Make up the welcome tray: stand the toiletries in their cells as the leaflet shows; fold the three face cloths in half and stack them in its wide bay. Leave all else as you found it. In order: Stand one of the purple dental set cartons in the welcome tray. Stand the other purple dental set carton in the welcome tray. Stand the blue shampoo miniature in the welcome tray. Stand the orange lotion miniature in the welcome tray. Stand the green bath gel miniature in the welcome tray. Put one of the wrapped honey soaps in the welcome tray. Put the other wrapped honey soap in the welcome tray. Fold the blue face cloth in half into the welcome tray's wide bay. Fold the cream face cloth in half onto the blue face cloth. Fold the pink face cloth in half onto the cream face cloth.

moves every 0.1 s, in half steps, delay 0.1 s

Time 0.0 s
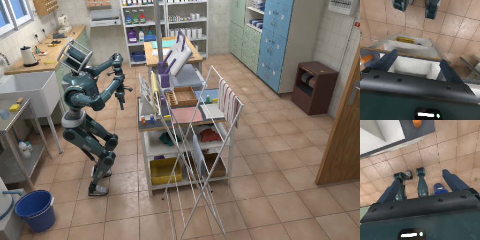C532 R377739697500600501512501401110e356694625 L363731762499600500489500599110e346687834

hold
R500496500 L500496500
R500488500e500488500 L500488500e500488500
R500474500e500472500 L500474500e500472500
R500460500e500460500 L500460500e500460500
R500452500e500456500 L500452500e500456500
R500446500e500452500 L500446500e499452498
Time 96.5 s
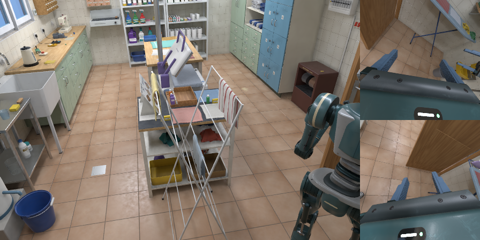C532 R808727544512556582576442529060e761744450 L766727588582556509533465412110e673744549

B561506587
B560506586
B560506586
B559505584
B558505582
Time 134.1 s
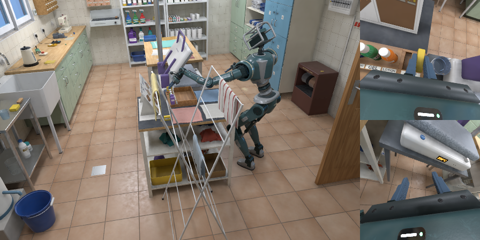C532 R614769914418556508468442574060e705786874 L461766830434574489485501599018e555736790

L500506500
L498508501
L497510502
L498510504502500499500
L500510503
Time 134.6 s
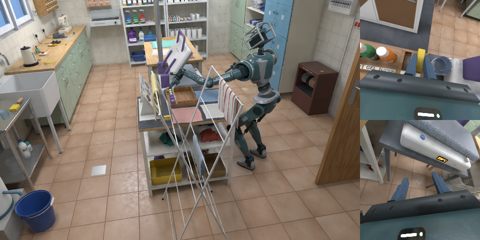C532 R614769914418556508468442574060e705786874 L460768831434574489485501599018e555737790

L498510501
L498512501
L500512503
L500512500
L502512499
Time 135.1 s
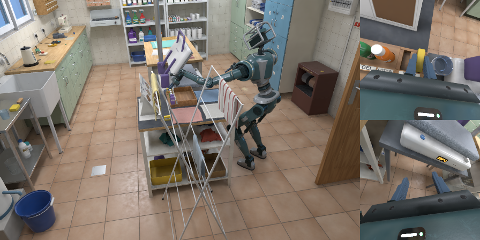C532 R614769914418556508468442574060e705786874 L460771831434575490485500599018e556737791

L500512497
L500512500
L500512500
L500512500
L500512500
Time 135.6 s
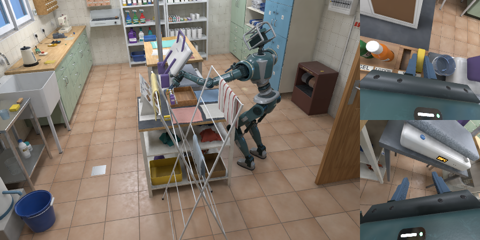C532 R614769914418556508468442574060e705786874 L460774831434575490485500599018e556738791

L500512500
L500510500
L500512500
L500500500
hold
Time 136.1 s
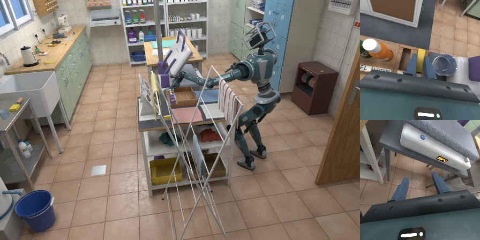C532 R614769914418556508468442574060e705786874 L460775831434574490485500599018e556739792

hold
hold
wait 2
L500500500500500500512
hold
hold
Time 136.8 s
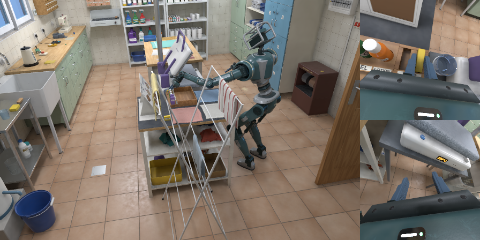C532 R614769914418556508468442574060e705786874 L460775831434575490485500599025e556739792

hold
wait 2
L504490499
L509476499
L514462499
L519454499
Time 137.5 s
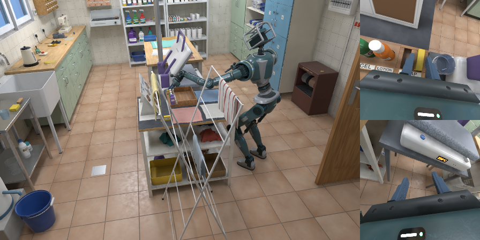C532 R614769914418556508468442574060e705786874 L461772831434574490485500599030e556739790

L529446492
L537442480
L548446470
L551454461
L546464451
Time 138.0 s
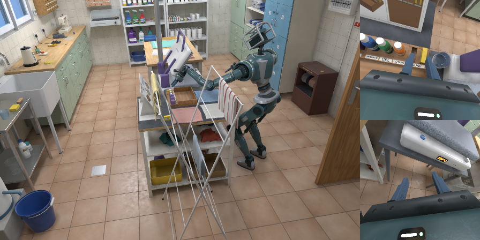C532 R614769914418556508468442574060e705786874 L471758826434574490485500599030e556739781

L536472444498500501500
L527482436
L519490427
L512498422500500500500
L508500420
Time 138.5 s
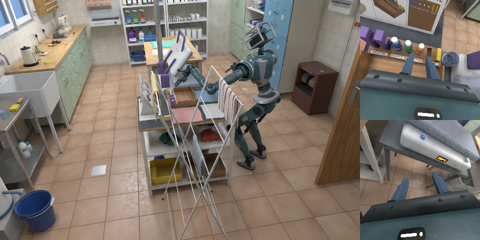C532 R614769914418556508468442574060e705786874 L478753810433574489485500599030e558740763

L508500420500500503500
L508500420
L509500421e529476424
L508500420e532466425
L508500420498500501500e536456424
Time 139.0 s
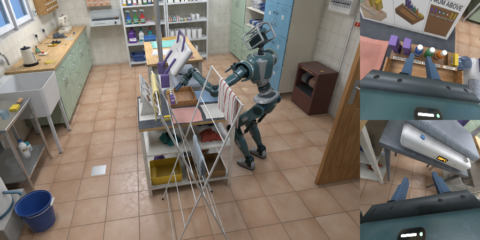C532 R614769914418556508467442574060e705786874 L481753789432573490485500599030e564735743

L508500423500502503500e539468435
L509500424e542498449
L508502420e544530465
L507500418498500501500
L508500415
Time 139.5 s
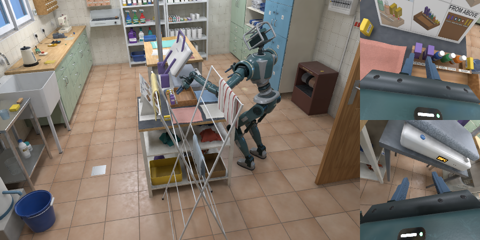C532 R614769914418556508468442574060e705786874 L483753769431572491486500599030e574732728

L503502416500498503500
L494504418
L487506421498500501500
L480506425
L473508426
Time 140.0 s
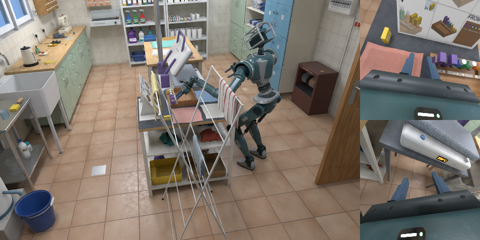C532 R614769914418556508468442574060e705786874 L482753747430571490486500599030e583741725

L469508426
L467510428
L466508426
L467508428
L467510428501498502504
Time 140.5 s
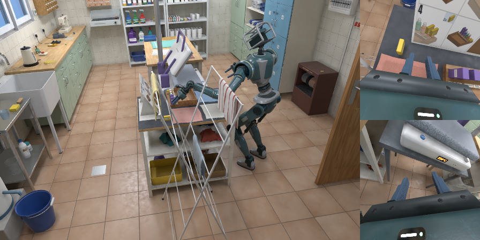C532 R614769914418556508468442574060e705786874 L474756728430571490486500599030e583740724

L465516432
L461524439500500500508
L461530457e472458506
L464532472500500500504e476438498
L471528484500502500500e476424495
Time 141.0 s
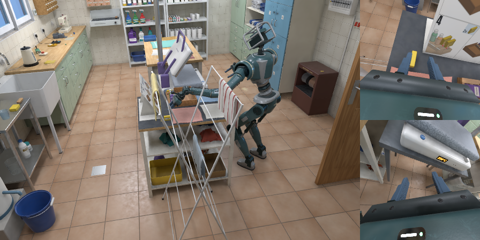C532 R614769914418556508468442574060e705786874 L464762713430571490486500599045e577732725

L479520485500500500500e477422499
L489510488498498501500e484450502
hold
hold
hold
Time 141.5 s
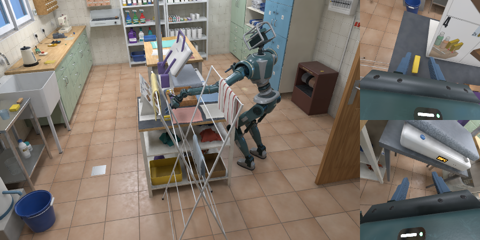C532 R614769914418556508468442574060e705786874 L461765710430571490486500599045e573718725

L501504502
L502506499500500503497
L502512499499500506500
L502516499500500507500
L502520499499500508500
L502522496500500510497
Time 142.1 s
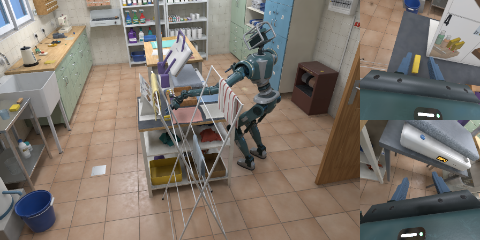C532 R614769914418556508468442574060e705786874 L461767710428568490486500599042e575721724

L503526498500500507500
L502526499501500504496
L500524500
L500522500
L500518500
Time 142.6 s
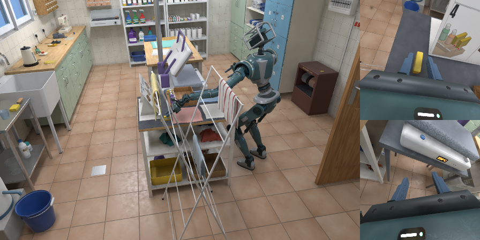C532 R614769914418556508468442574060e705786874 L461774709424564489486500599035e576725723

L500514500
hold
hold
hold
L500500500499500498497
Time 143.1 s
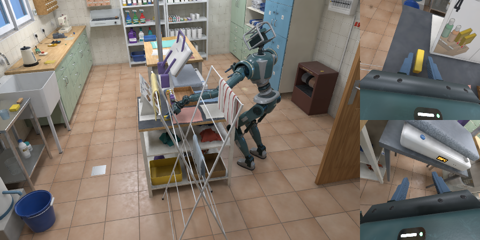C532 R614769914418556508468442574060e705786874 L461776709424564489486499599035e576726724

hold
L500500500500500500497
hold
L500500500500500500497
hold
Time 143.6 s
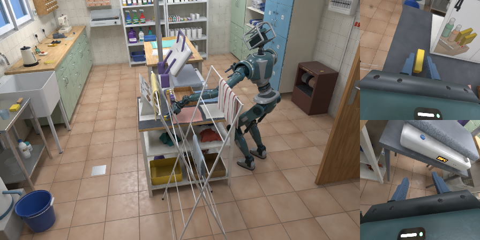C532 R614769914418556508468442574060e705786874 L461776709424565489486500599026e576726724

L500500500500500500497
hold
L500500500500500500497
hold
L500500500500500500497
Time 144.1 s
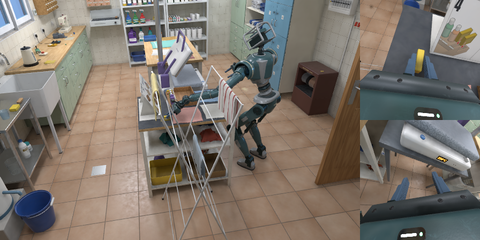C532 R614769914418556508468442574060e705786874 L461776709425565489486500599020e576726724

hold
L500500500500500500497
hold
hold
L500500500500500500497
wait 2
L502490503
L503480508
L503472518
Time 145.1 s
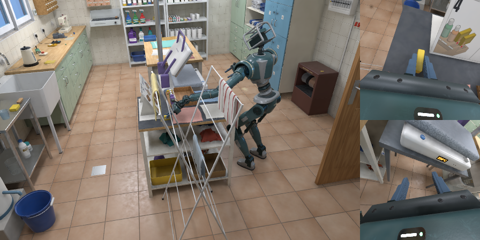C532 R614769914418556508468442574060e705786874 L462775709425565489486500599017e576726724

L501474529
L501480546
L502486560
L502488568
L502490570
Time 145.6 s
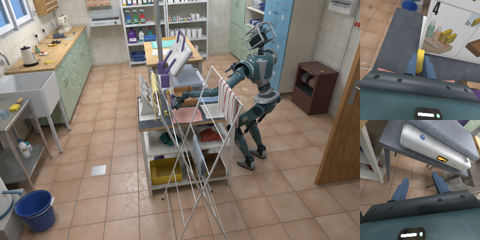C532 R614769914418556508468442574060e705786874 L462770720425565489486500599017e578724722

L502490570500498500500
L502492568
L502492560
L500492552
L501494539
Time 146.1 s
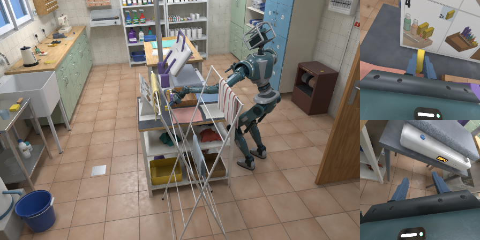C532 R614769914418556508468442574060e705786874 L462768737424564488485500599017e575721723

L501496529
L501500514
hold
hold
hold
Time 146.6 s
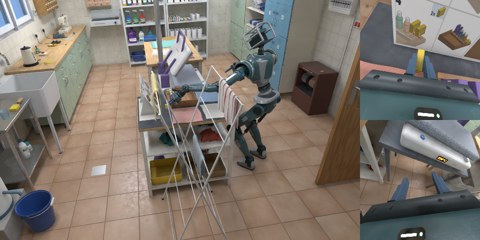C532 R614769914418556508468442574060e705786874 L462767742424564488485500599017e574718724

hold
L500500500500498500500e503510500
Le504526502
L500498500e507540502
Le506546505
Le507552510
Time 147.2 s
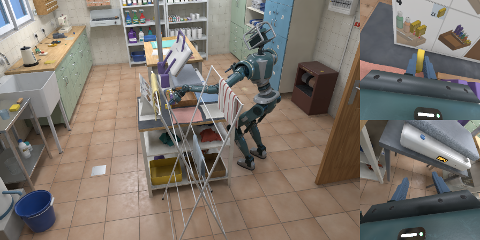C532 R614769914418557508468442574060e705786874 L462767742425565488484500599017e574723725

L499498498e507548512
Le504532509
hold
hold
L500500500
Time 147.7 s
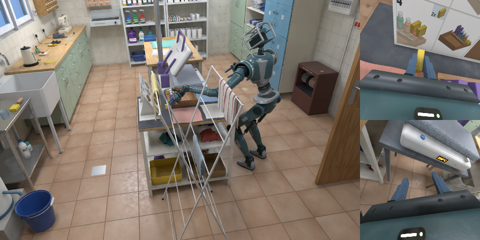C532 R614769914418556508468442574060e705786874 L462767742425565488484500599017e575732727

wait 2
Le502512503
Le504526509
Le503534515
L501494502
L504484505
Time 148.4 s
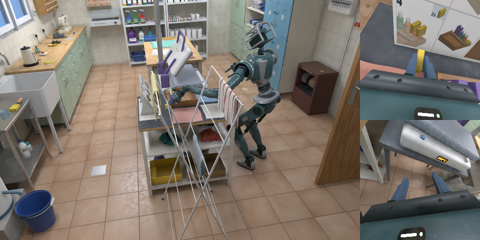C532 R614769914418556508468442574060e705786874 L462767742425565488484500599017e576736729

L505468511
L506456515
L508444521
L510434525
L510434530
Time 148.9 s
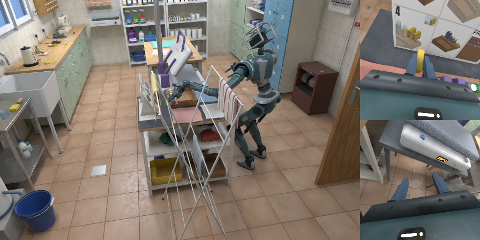C532 R614769914418556508468442574060e705786874 L464756746425565488484500599017e575734728

L508444539
L503460552
L500478564e477464512
L497492571e475484523
L497498574
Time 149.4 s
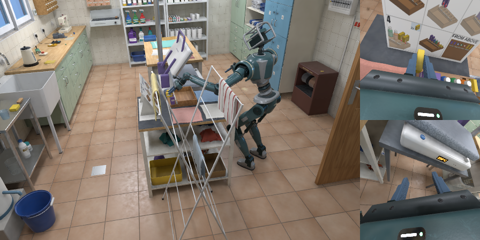C532 R614769914418557509468442574060e705786874 L465746759425565488484500599017e571725729

L495500575
L495500578
L494500581
L496500580
L496500580
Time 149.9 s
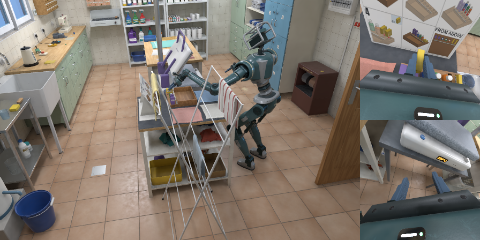C532 R614769914418557509468442574060e705786874 L464745780425565488484500599017e563731741

L495498578
L495500578
L494500581
L496500580
L496498580
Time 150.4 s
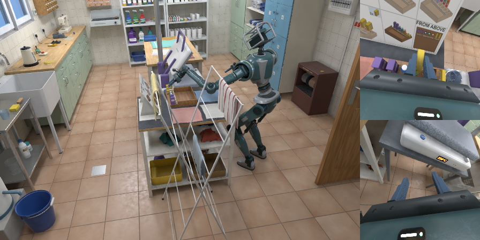C532 R614769914418557509468442574060e705786874 L462745800424564488484500599017e557736759

L495500578
L495504578
L497514564
L499528550
L498548531
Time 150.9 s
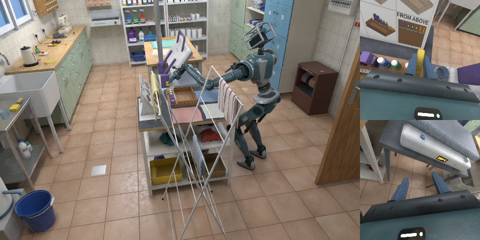C532 R614769914418556508468442574060e705786874 L462747819424564488484500599017e554736776

L499564516
L501570504
L502564499
L502548499
L501538502
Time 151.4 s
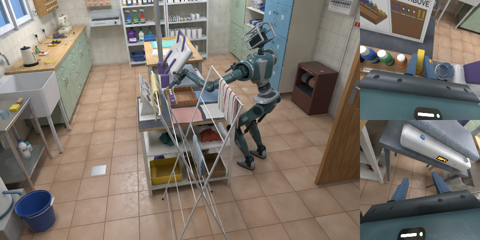C532 R614769914418556508468442574060e705786874 L462763822424564488484500599017e556741778

L500522500
L500510500
hold
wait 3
L500502500502498499500
L500504500
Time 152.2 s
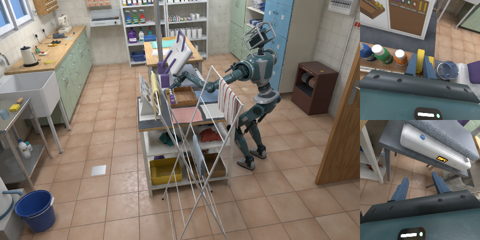C532 R614769914418556508468442574060e705786874 L462767822424564488484500599017e557743778

L503506500
L503508500
L500512500
L500512500
L500512500
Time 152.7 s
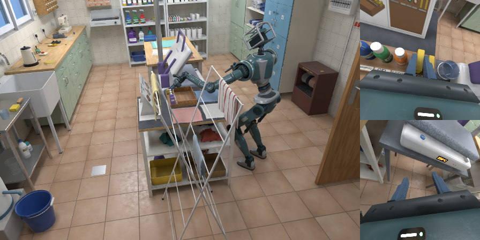C532 R614769914418556508468442574060e705786874 L462769822425565488483500599017e558743778

L500510500
L500512500
L500512500
L500512500
L500512500
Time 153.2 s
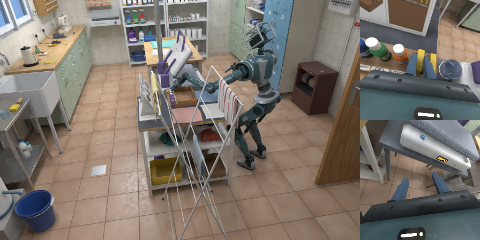C532 R614769914418556508468442574060e705786874 L462772822425565488484500599017e558744778

L500512500
L500510500
L500510500
L500510500
L500500500
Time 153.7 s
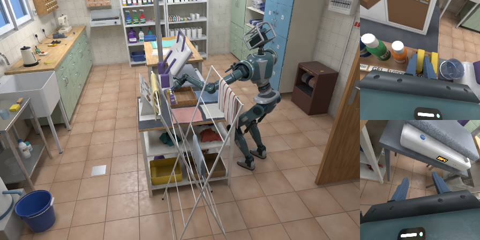C532 R614769914418556508468442574060e705786874 L462774822424564488484499599017e558745778

hold
hold
hold
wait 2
L499500498500500500506
hold
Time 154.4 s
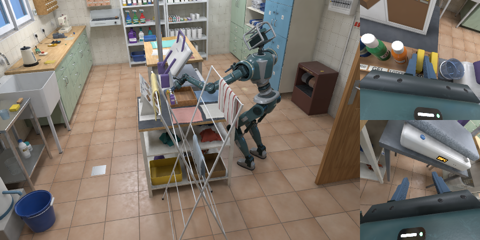C532 R614769914418556508468442574060e705786874 L462774822425565488484500599017e558745778

hold
hold
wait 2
R500498500500500497500 L508490501
R501496502502500496500 L514476502
R502494503504500495500 L522460504
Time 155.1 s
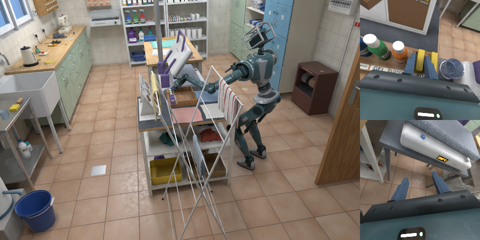C532 R614768914419557509467442574060e705786875 L463773822425565488484500599023e558745778

R504492502504500492500 L530452503499500498503
R504490502505500489500 L546448506
R504488505503500488500 L560446508500500500505
R504488505503500488500e486490535 L573450509
R504488505505502486500e491488541 L577452508500500500504
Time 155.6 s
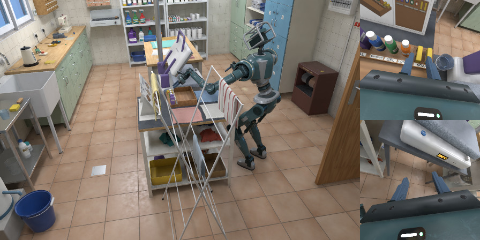C532 R615766915424564511462442572060e702785879 L474760824425565488484500599031e558744773

R505488504505502486500e493486545 L579456509
R505486504505500486500e493486545 L577458511499500498505
R505486504505500486500e493484545 L579462514
R504486505505500486500e490484544 L580468518502498499500
R504488505503500488500e492482543 L579480524510494493500
